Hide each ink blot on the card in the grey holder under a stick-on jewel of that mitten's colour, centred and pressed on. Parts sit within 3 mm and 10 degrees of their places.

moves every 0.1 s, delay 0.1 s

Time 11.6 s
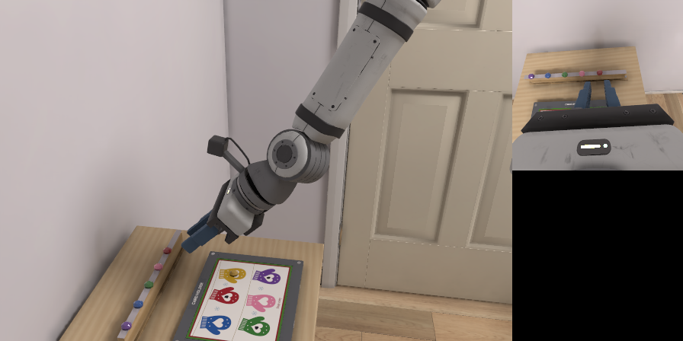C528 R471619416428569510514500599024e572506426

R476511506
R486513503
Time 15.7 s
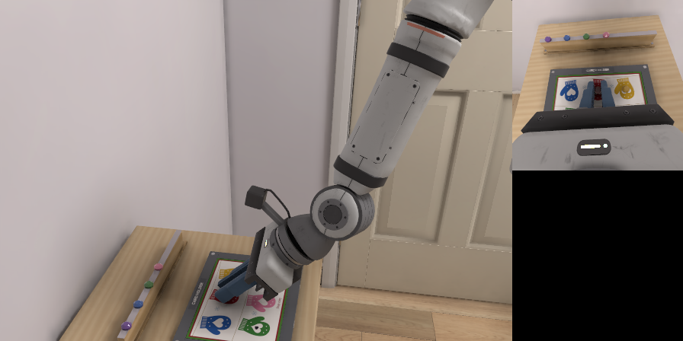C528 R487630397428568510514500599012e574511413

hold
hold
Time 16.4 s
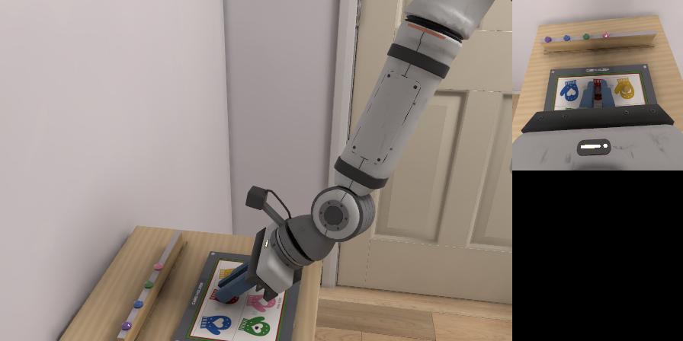C528 R487630397427568510514500599016e574511412

hold
hold
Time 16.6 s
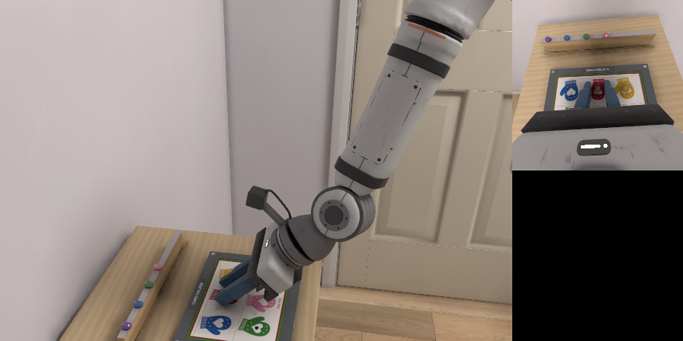C528 R487630397427568510514500599024e574511412

R499499500
R497493500
R493484500
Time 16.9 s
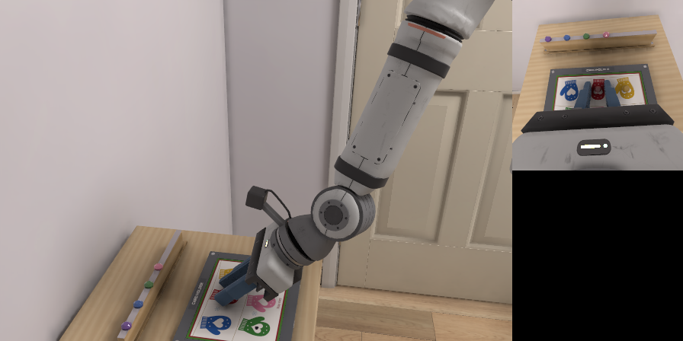C528 R487630397428568510514500599024e574511412

R481476500
R468474500
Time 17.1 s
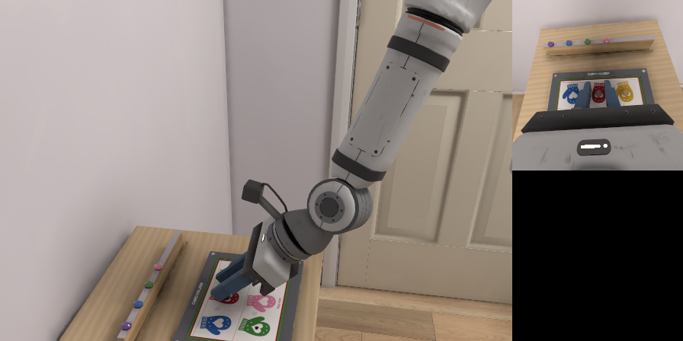C528 R486627397428568510514500599024e575509413

R456479500
R451486499
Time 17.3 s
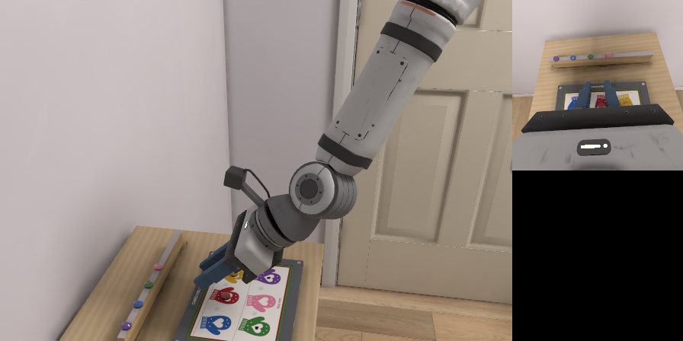C528 R480622397428568511514500599024e574508415

R454495499
R462503500
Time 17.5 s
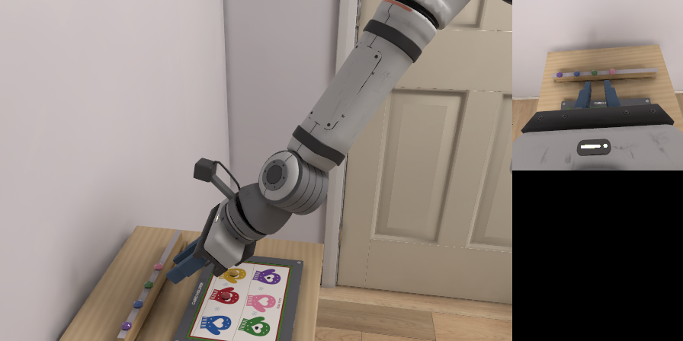C528 R468619397428568511514500599024e572511416

R475511500
R485513500
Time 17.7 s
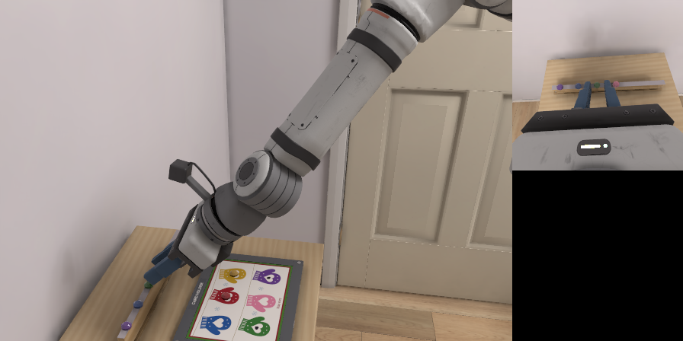C528 R461620397428569511514500599024e569517417

R494512500
R498508500
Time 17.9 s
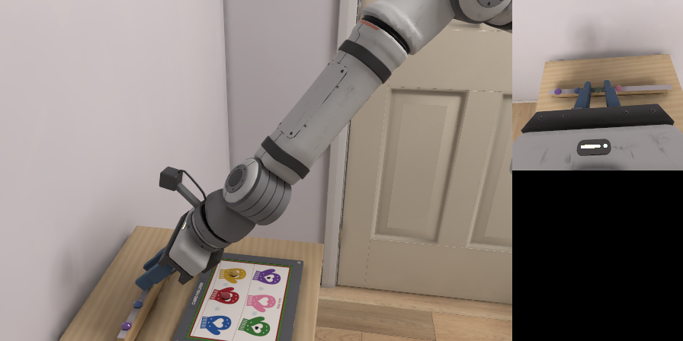C528 R458623397428568511514500599024e567521417

hold
hold
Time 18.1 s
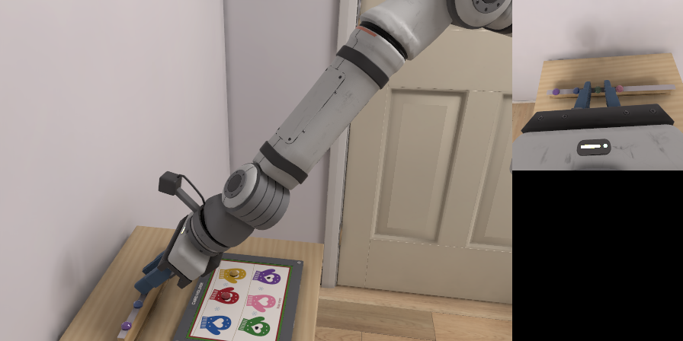C528 R458624398428568510514500599024e566522417

hold
R501499500
R501499500500500500476
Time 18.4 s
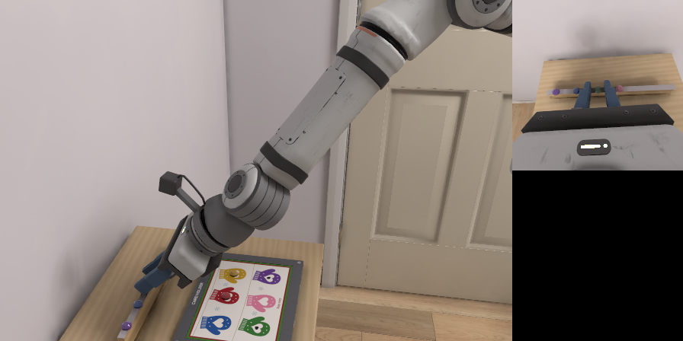C528 R458624398428568510514500599024e566523417

hold
hold
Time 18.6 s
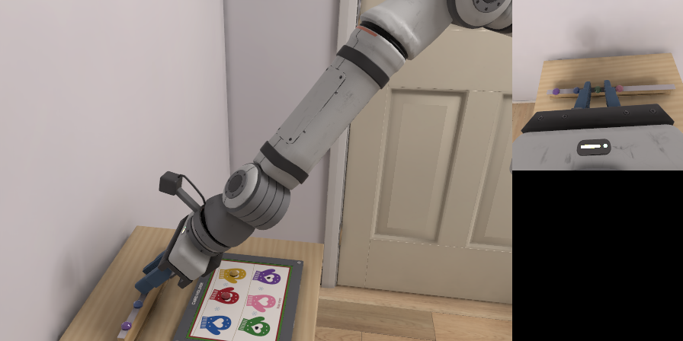C528 R458624397428568510514500599024e566522417

hold
hold
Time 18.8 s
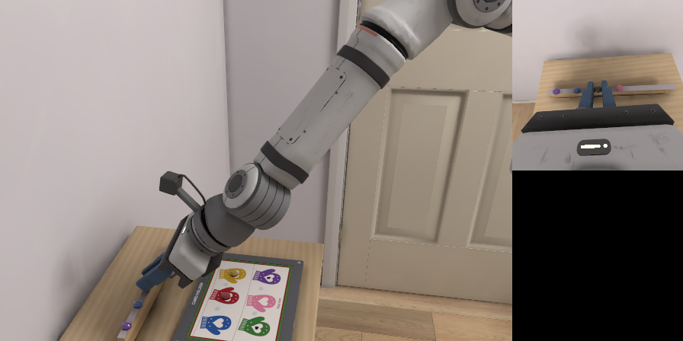C528 R459624397428568510514500599013e566522417

hold
R500499500
R503495499
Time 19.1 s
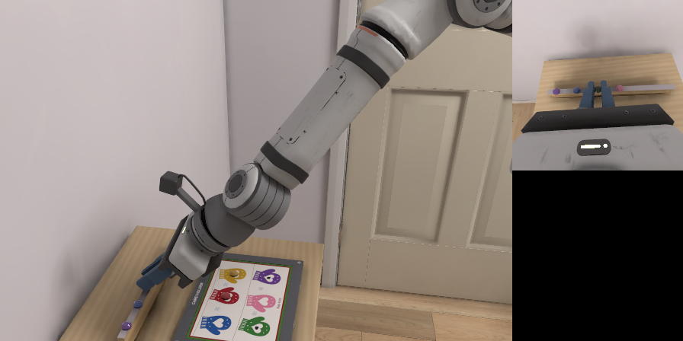C528 R459624397428568510514500599012e566522417

R507490498
R518488494
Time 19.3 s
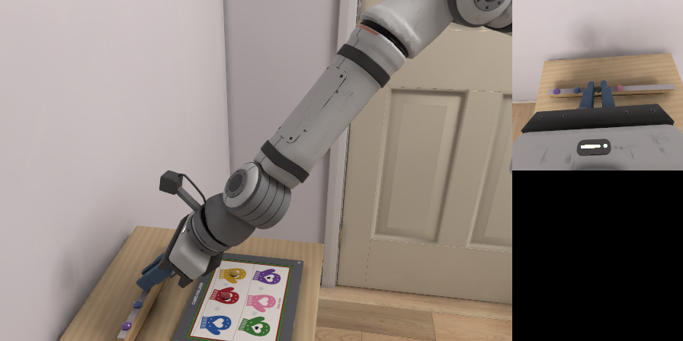C528 R459623397428568510514500599012e567522417

R528490490
R538494485
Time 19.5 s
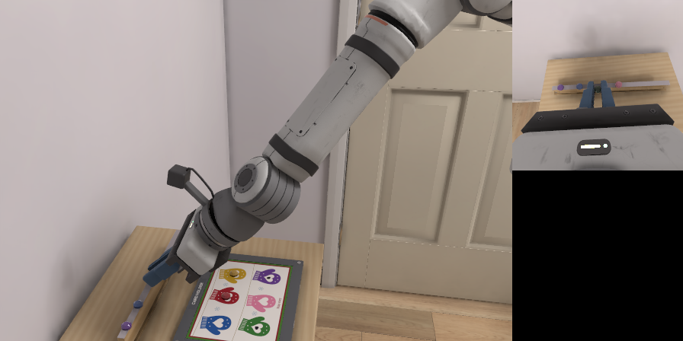C528 R461621396427568510514500599012e568518416

R545497483
R547501483
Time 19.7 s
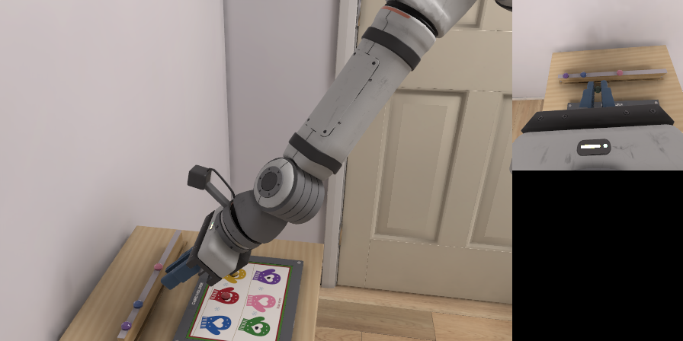C528 R471619393427568510514500599012e572514414

R546504483
R540506485
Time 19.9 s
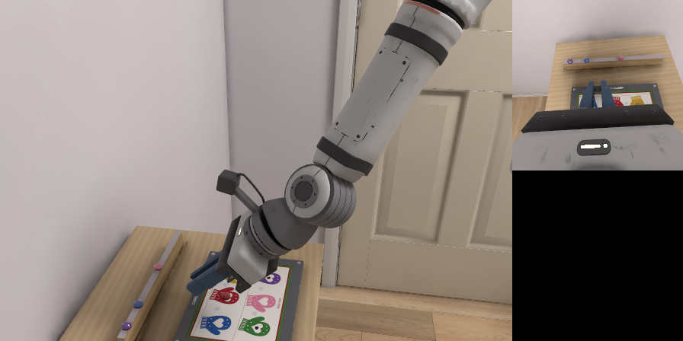C528 R480620389427568510514500599012e575509411

R535507487
R528507490500500500500
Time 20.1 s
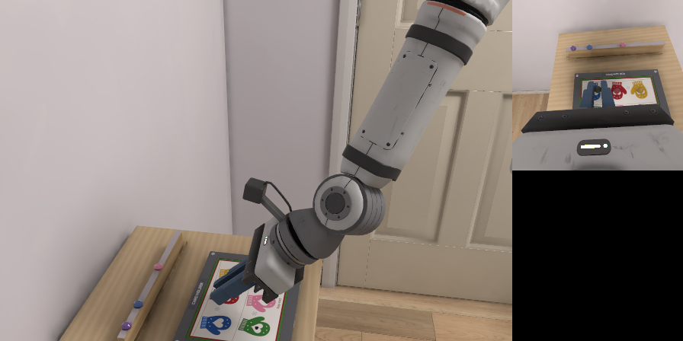C528 R488621386427568510514500599012e579507408

R522508492
R512508496
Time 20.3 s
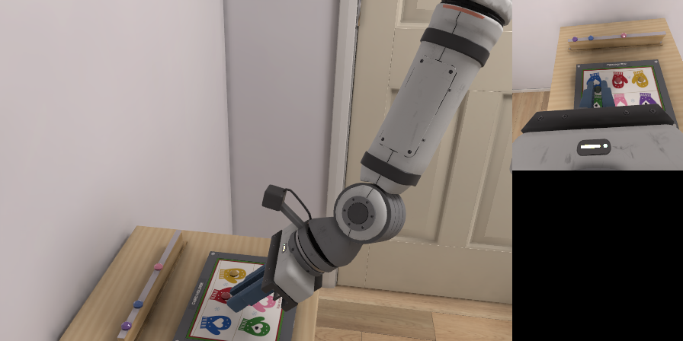C528 R493622384427568510514500599012e581506406

R504507499
R500505500
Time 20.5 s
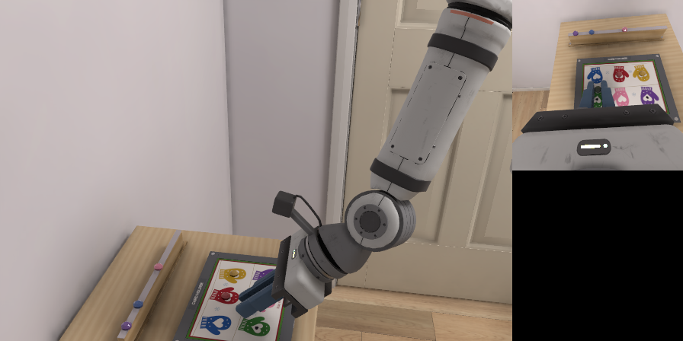C528 R495624383427568510514500599012e582506405

R500503500
hold
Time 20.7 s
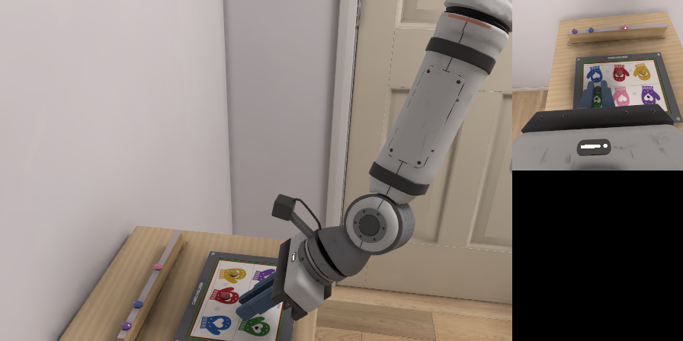C528 R495625383427568510514500599012e581507404

hold
hold
R505502498
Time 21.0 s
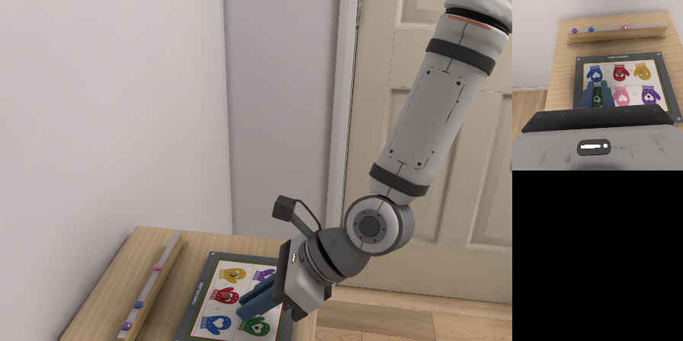C528 R495625383427568510514500599012e581507404

R509505495
R509509495
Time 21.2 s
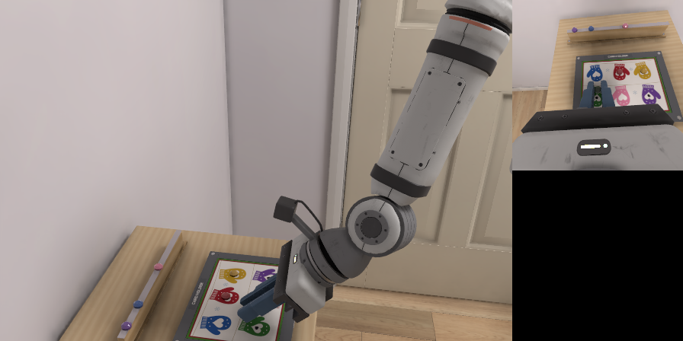C528 R496626383427568510514500599012e581507404

R506511496
R503509498
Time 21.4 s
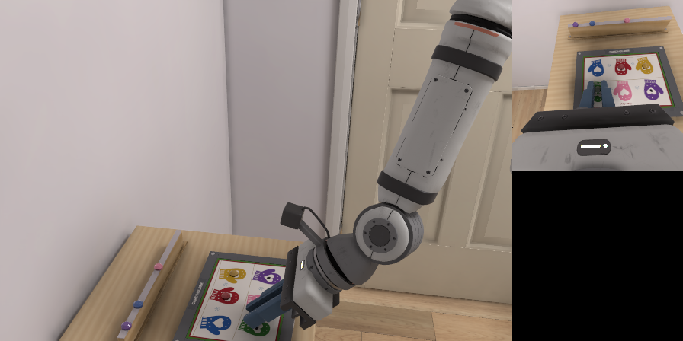C528 R498627382427568510514500599012e581508403

R501506499
R500504500
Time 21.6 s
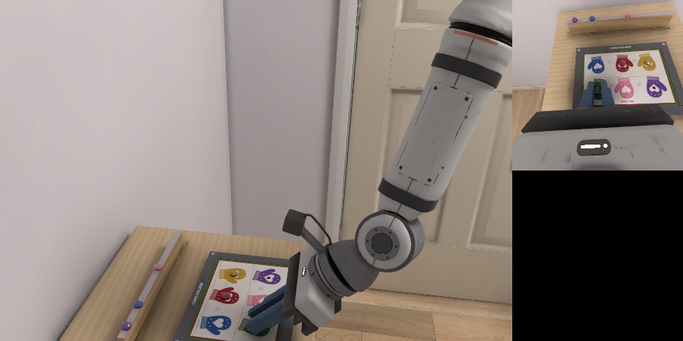C528 R499629381427568510514500599012e581509402

R500504501
hold
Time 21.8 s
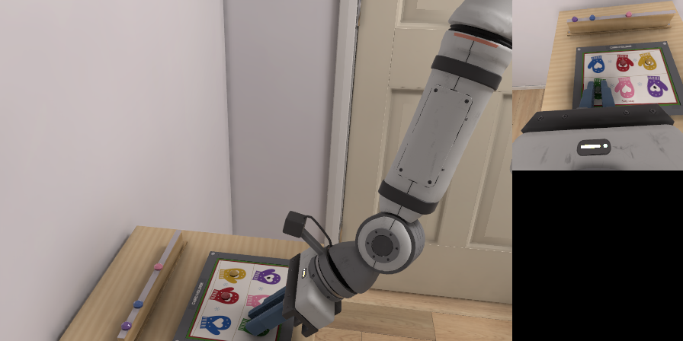C528 R499630381427568510514500599012e581510402

hold
R500502501
R500501501500500499512
hold
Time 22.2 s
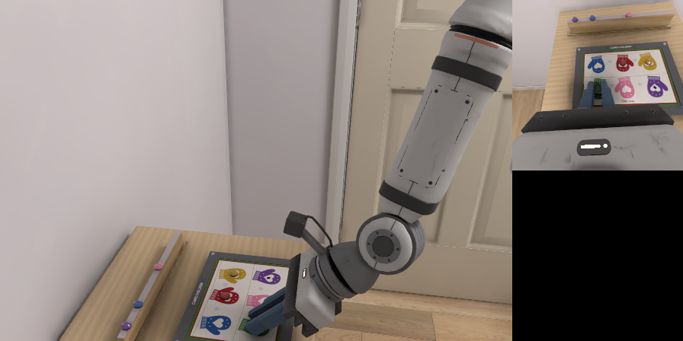C528 R499630381427568510514500599012e581510402

hold
hold
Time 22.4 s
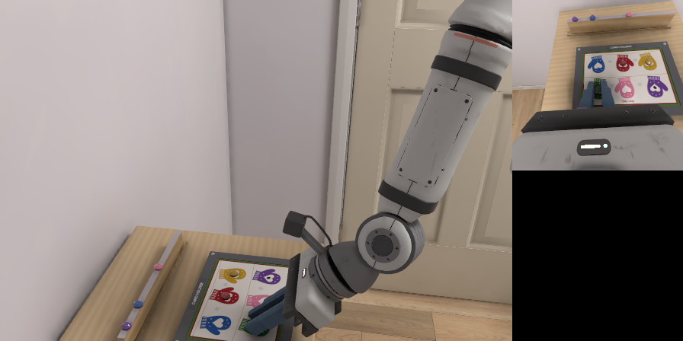C528 R499630381427568510514500599012e581510402

R500500500
hold
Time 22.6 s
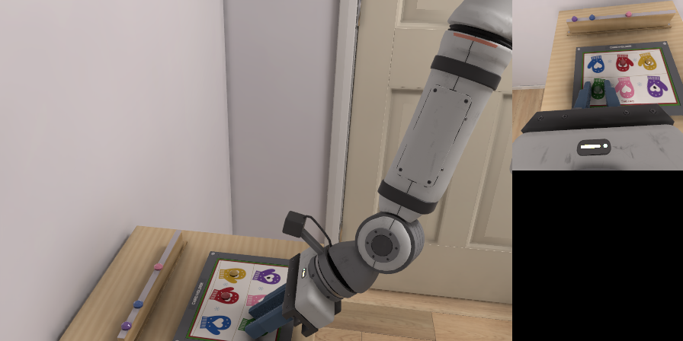C528 R499630381427568510514500599024e581510402

R500499500
R498494500
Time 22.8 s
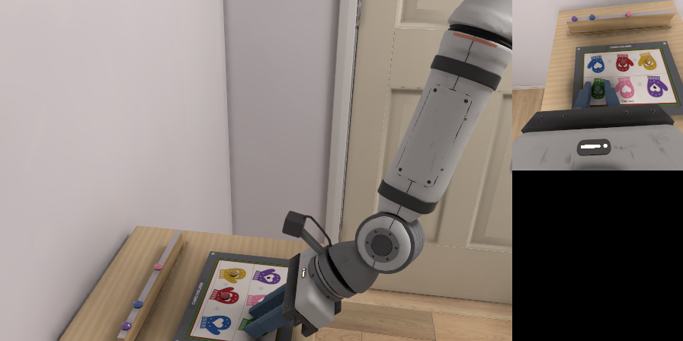C528 R499630381427568510514500599024e581510402

R494487499500501500500
R483481498
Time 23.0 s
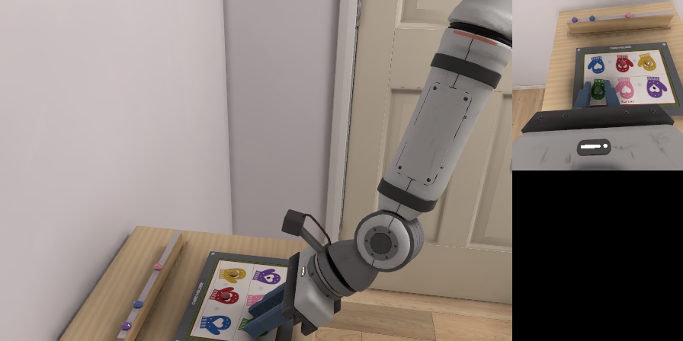C528 R498629381427568510514500599024e581509402

R473480497500502500500
R461481496500502500500
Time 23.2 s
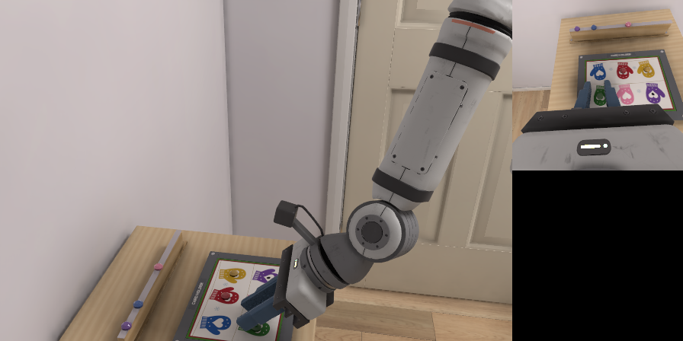C528 R496626381428568511515500599024e581508403

R454484494500502500500
R449488494500502500500
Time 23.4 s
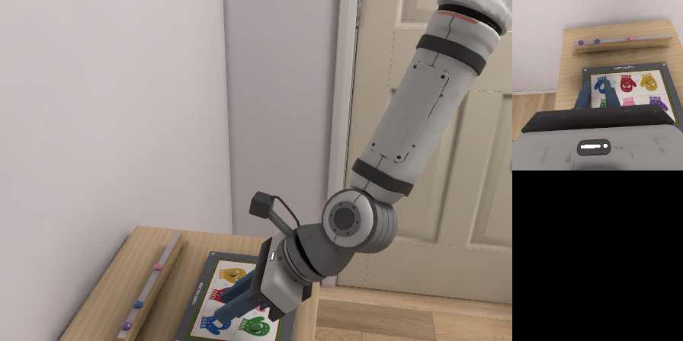C528 R489622380428568512516500599024e580509404

R448492494500502500500
R451496495500502500500
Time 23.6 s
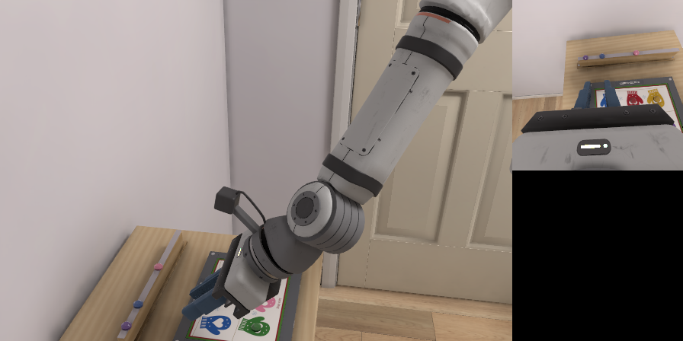C528 R476619379428568513518500598024e577513405

R456500495
R463504495500501501500
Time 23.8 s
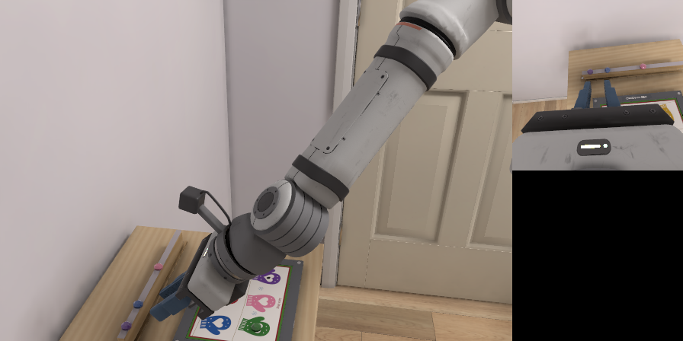C528 R466618378429569514519500598024e573519405

R470508496500501501500
R479510498
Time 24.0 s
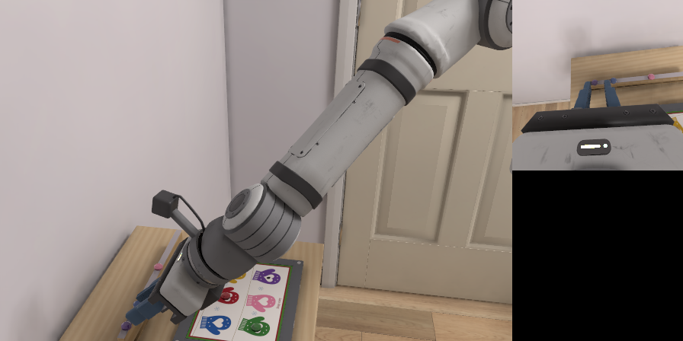C528 R459619377428568515520500598024e570526405

R488511499
R495510499
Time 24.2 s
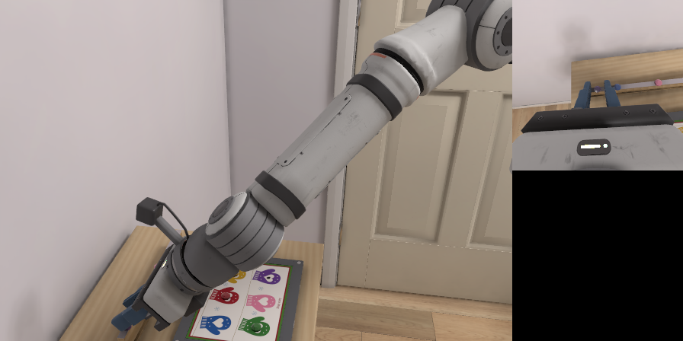C528 R455622377429568515521500598024e568532405

R498508499
hold
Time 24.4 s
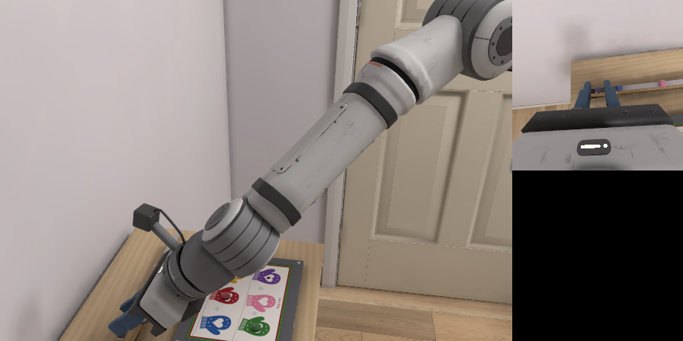C528 R455623377428568515521500598024e567535405

hold
R500500500
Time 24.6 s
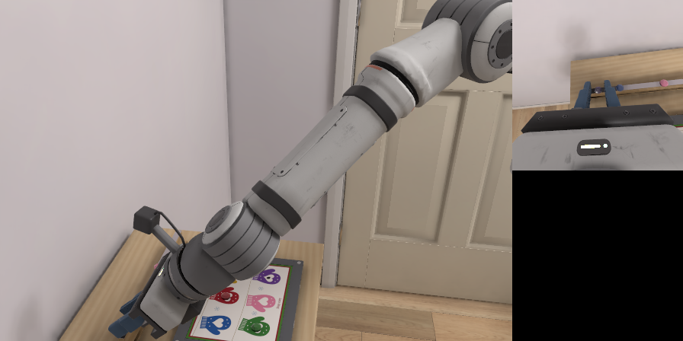C528 R454624377428568515520500598024e567536405

R501499500
hold
hold
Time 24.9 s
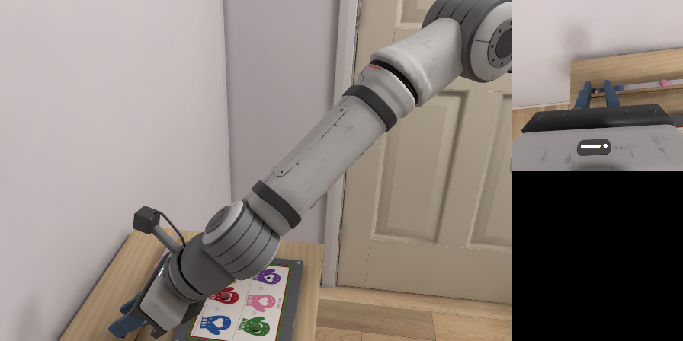C528 R454624377428568515520500598024e567536405

hold
R500500500500500500476
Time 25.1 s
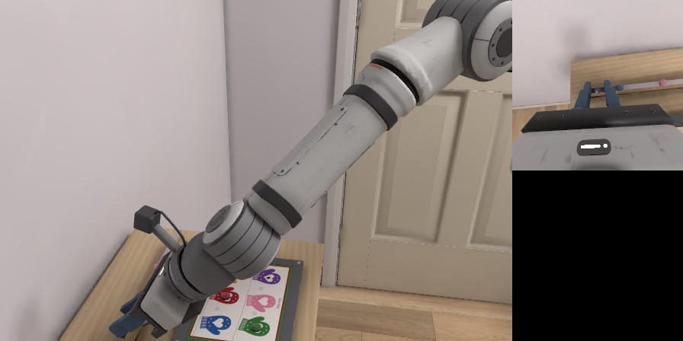C528 R455624377428568515520500598024e567535405

hold
hold
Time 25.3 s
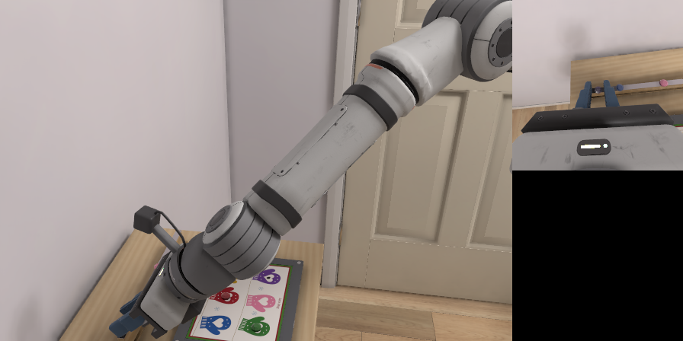C528 R455624377428568515520500598022e567535405

hold
hold
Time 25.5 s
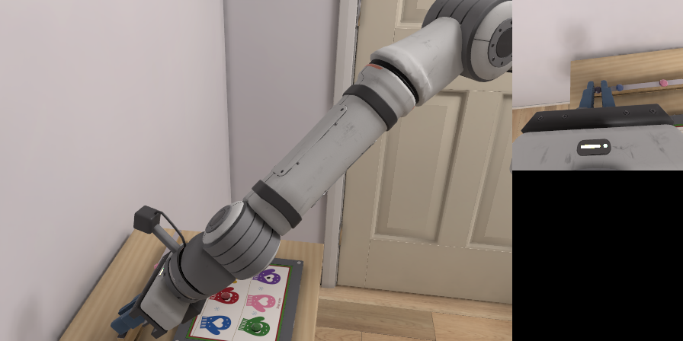C528 R455624377428568515520500598012e567536405

hold
R502497501
R505492503
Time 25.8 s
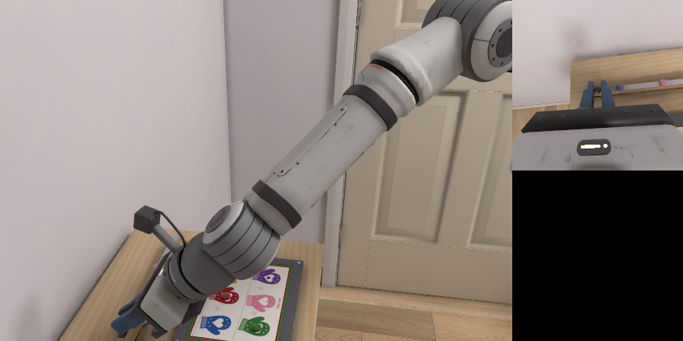C528 R455624377428568515520500598012e567536405

R513489509
R523489517
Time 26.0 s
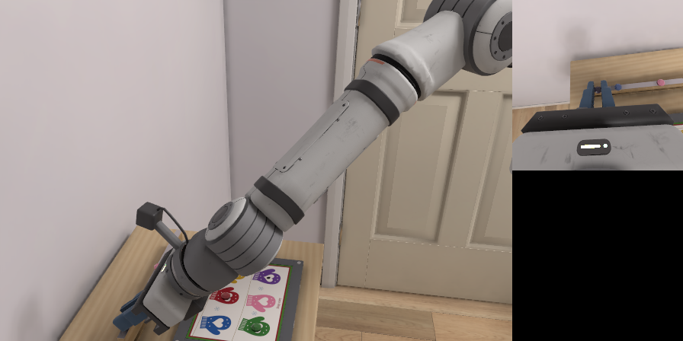C528 R456622378428568515520500598012e568534405

R533492525
R541494530
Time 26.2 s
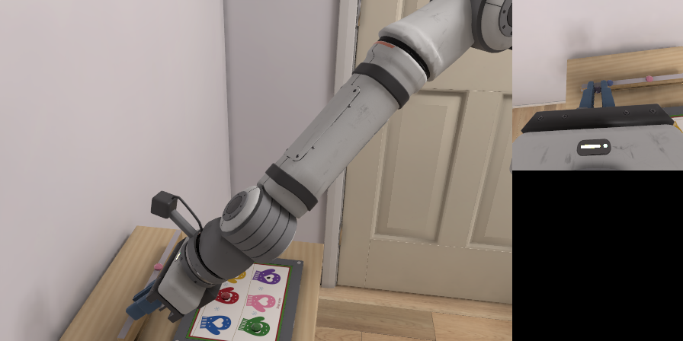C528 R461620381428568515520500598012e569527407

R545498534
R546501535500501499500
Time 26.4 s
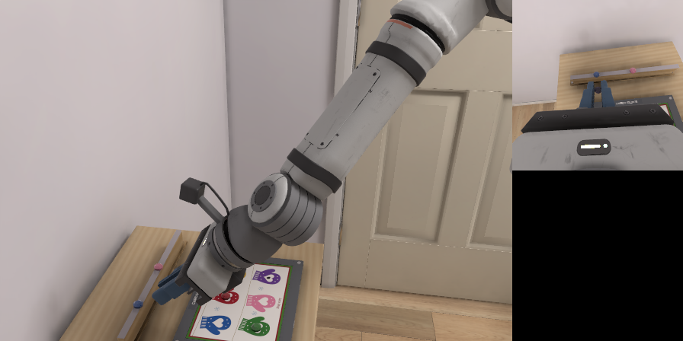C528 R469619387428568515520500598012e572518409

R546503535
R545504534
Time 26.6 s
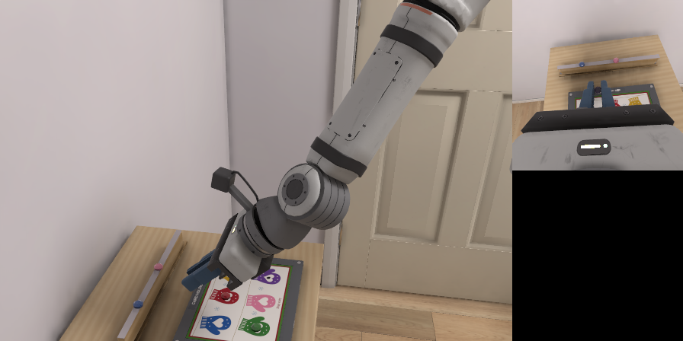C528 R478620394428568515520500598012e575510411

R542505531
R537506528
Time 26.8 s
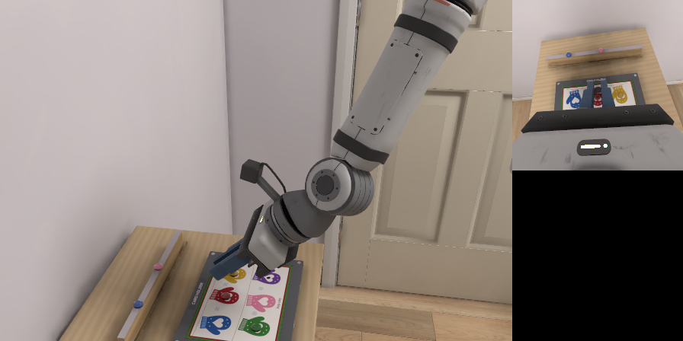C528 R485620399428568515520500598012e577505414

R530506523
R524506519
